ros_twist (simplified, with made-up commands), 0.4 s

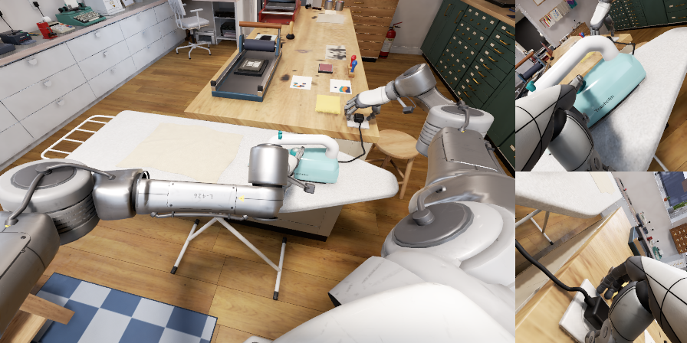R 570 -809 908, 28 -27 -92, 71 70 1, 59, tips 12 13 134, 25 89 135, 6 88 135, -11 90 131. L 432 -338 911, 4 -7 -100, -59 80 -8, 85, tips 11 -2 134, 28 -169 82, 5 -38 78, -10 -36 73. Camera 120 -45 1413, 59 -37 -72, -53 -85 0

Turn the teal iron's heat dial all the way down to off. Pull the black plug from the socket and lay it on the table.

right_twist: {linear: {x: 0.000, y: 0.000, z: 0.000}, angular: {x: 0.00, y: 0.00, z: 0.00}}
right_gripper: {position: 0.059}
right_thumb: {thumb_x: 0.000, thumb_y: 0.000, thumb_z: 0.000}
right_index: {index_x: 0.000, index_y: 0.000, index_z: 0.000}
right_middle: {middle_x: 0.000, middle_y: 0.000, middle_z: 0.000}
right_ring: {ring_x: 0.000, ring_y: 0.000, ring_z: 0.000}
left_twist: {linear: {x: 0.034, y: 0.010, z: -0.001}, angular: {x: 0.00, y: 0.00, z: 0.00}}
left_gripper: {position: 0.069}
left_thumb: {thumb_x: 0.000, thumb_y: 0.000, thumb_z: 0.000}
left_index: {index_x: 0.000, index_y: 0.000, index_z: 0.000}
left_middle: {middle_x: 0.000, middle_y: 0.000, middle_z: 0.000}
left_ring: {ring_x: 0.000, ring_y: 0.000, ring_z: 0.000}
